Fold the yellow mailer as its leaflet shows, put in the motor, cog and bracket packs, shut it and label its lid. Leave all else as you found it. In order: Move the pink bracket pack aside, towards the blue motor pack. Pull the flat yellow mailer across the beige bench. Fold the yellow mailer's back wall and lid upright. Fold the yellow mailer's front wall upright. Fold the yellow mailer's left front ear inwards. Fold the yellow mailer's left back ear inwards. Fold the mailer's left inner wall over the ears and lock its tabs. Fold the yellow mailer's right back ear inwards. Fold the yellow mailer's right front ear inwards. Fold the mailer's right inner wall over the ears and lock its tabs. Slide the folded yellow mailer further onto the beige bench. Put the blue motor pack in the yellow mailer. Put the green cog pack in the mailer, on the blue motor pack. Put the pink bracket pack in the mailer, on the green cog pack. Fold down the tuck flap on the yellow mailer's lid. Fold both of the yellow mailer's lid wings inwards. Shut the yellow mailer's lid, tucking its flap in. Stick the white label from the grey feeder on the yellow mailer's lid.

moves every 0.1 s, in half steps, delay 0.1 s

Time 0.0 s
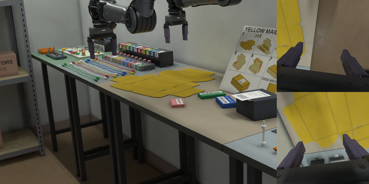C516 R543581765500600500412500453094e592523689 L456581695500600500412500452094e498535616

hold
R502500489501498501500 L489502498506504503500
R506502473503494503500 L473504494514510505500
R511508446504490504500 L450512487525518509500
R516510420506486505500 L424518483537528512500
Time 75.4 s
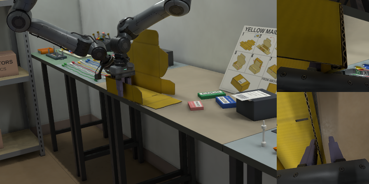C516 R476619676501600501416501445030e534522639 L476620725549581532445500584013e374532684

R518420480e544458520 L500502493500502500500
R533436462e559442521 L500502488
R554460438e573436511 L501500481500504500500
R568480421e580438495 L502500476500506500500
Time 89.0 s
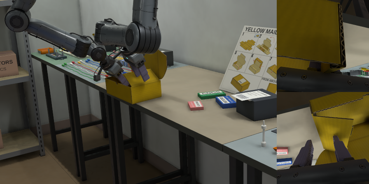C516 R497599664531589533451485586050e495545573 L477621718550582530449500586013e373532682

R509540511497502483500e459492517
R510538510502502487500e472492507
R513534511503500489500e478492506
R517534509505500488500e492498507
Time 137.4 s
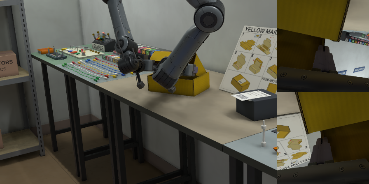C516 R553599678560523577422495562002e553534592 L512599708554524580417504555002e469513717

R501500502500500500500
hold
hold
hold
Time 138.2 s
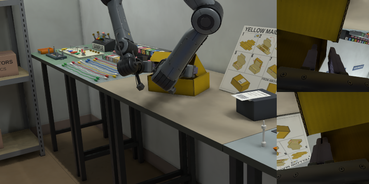C516 R553599679560523577422495562002e552535591 L511599707554522581416505554030e469515715

L449474460499520522500
L447466468495530531500e486468547
L456460480494538538500e484450560
L467456487496542544500e490432562
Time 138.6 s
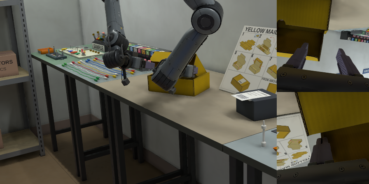C516 R553599678560523577422495562002e552535591 L500593697561534572426494566071e467511722

L482454489495542547500e496416560
L494452494494542545500e498404557
L509454495492542546500
L521458497492542546500
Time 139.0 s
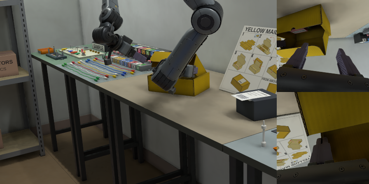C516 R553599678560523577422495562002e552535591 L495584695565556551452478585071e466493735

L535462496494544545500
L547466493494544545500e442454543
L559472494493542548500e450488529
L567480496493542548500
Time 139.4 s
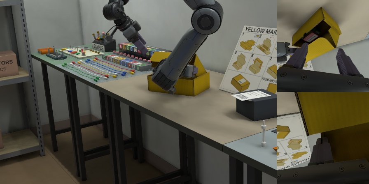C516 R553599678560523577422495562002e552535591 L501575693554579528492472596071e459475744

L583488491494542545500
L590498487494542545500
L589508483493538543500
L586514480493534539500
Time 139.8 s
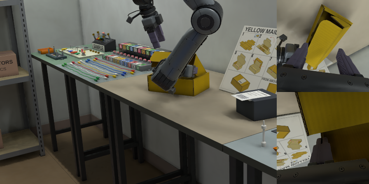C516 R553599679560523577422496562002e552535591 L520571692524597509537483591071e468468740

L568516481494526529500
L546512487497518518500
L523508496499510510500
hold
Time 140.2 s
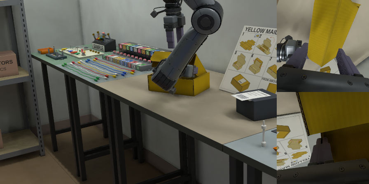C516 R553599678560523577422496562002e552535591 L536574688503600501558497582071e483469727

hold
hold
hold
L501508502e502498496
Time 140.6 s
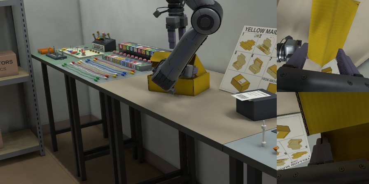C516 R553599679560523577422496562002e552535591 L537574688501600501559498581071e484469725

L501518502
L501530502502500499500
L501540502503500498500
L501542502
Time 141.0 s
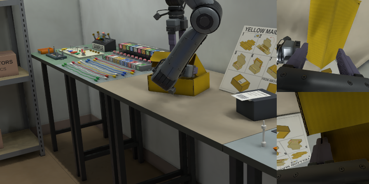C516 R553599679560523577422495562002e552534591 L537578689501600502559498581071e485471724

L501542502502502499500
L501532502
R502500499500500500521 L501522502501500497500
hold
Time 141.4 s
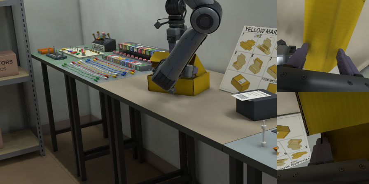C516 R553599679560523577422496562002e552534591 L537586689502600503559496580071e486476722

hold
hold
hold
hold
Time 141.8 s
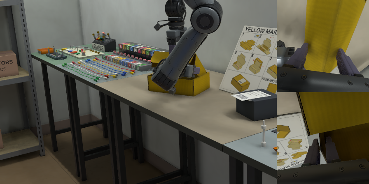C516 R553599678560523577422496562019e552534591 L537588689503600503559495580071e485477722

R497500499 L500502500
R491498489e497510483
R484494477500500500509e493514465 Le505496497
R481490455e489510442
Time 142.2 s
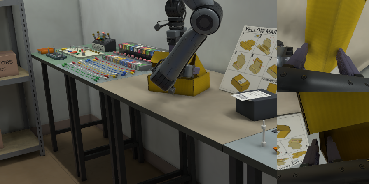C516 R552599677560523577422496562023e551535590 L537588689503600503559495580071e485477722

R489486437496500498500e490502423 L500500500502500499490
R503488417485502490500e496494414 L500504500503500498500
R516490408474502483500e501486409 L502506499507500496480
R522492402464504474500e492484407 L503508501510500494500
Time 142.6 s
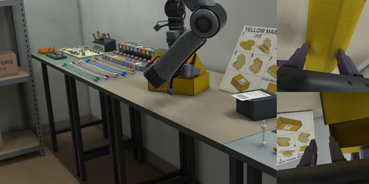C516 R551596661562526574423505563032e550535574 L537589689504600505559493580069e486477722

R522494395456504468500e478484406 L500512500509500492490
R516498391453504467500e465484407 L498514501509500492490
R514502392453504467500e451486413 L499512503510500494500
R515504394453504467500e442486420 L501512502510500494500
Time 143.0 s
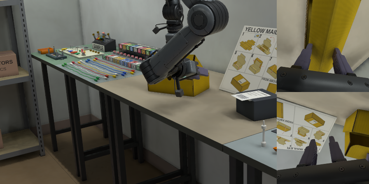C516 R555595638571534562430543557032e546531553 L538591689510599513559484579051e487477720

R515506394452506465500e437484428 L500514500511500491500
R517508393450506466500e434486439 L496518498515500489500
R520512396449506465500e433486449 L494522494518500487500e503532485
R528516401449504465500e435490464 L493528492518500487500e495548484
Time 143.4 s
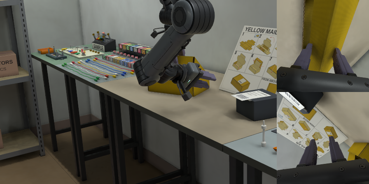C516 R559596617580535548445573540032e533528536 L537593689516596521557474578052e488479718

R532518407448506466500e440496477 L491532489516500488505e494552482
R535518422451506468500e451506491 L491532489509500495504e495540487
R538518441458504471500e463510503 L491528489495500503516e494522497
R530514464472502479500e475510508 L491518489482500513500
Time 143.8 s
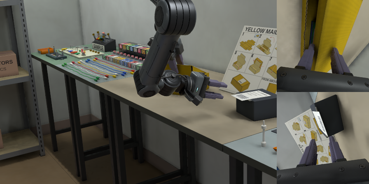C516 R566600597590528533468594508032e520527530 L536599687523592532555461574042e487489714

R517508481485502490500e482508506 L488512488473500521526
R508502493494502497500 L491510489471500522500
R502500499 L492512491474500520508
L491516489480500514500
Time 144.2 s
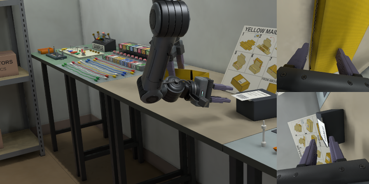C516 R570602591593523528478597493032e516528531 L534602684510599514559483579072e485490717

L491518489487500510500
L492520491
L493522492497500502500
L495516496
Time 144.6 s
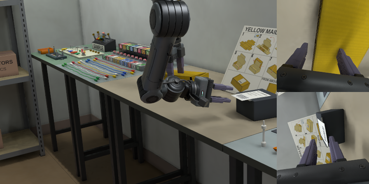C516 R570602591593523528478597494032e516528531 L533606683505600506559492580072e484492717

hold
L495488503
L491470512500500500460
L487454538502500499460
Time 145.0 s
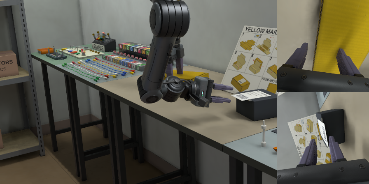C516 R570602591593523528478597494032e516528531 L532605683505600506559493580072e484492718

L483450558503500498460e476454551
L483458582505500497500e468454553
L486472599505500497500e459460554
L490484603503500498460
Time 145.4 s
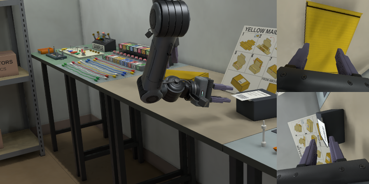C516 R570602591593523528478597494032e516528531 L528595698507599509559489580058e478484728

L498490596503500498460
L501496573502500499463
L502498547
L500500521
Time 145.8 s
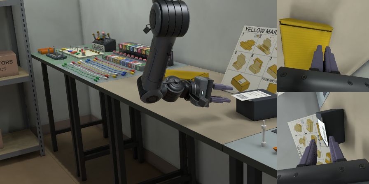C516 R570602591593523528478597494032e516528531 L528593715508599511559487580008e471479736

L499500505
hold
L500500500
hold
R505502501
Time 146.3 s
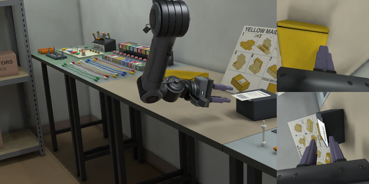C516 R570602591593523528478597494032e516528531 L527593718508599511559487580000e470479737

R513504502e494502501
R524506505e487502501
R529508506e488504503
R532508507e490504503
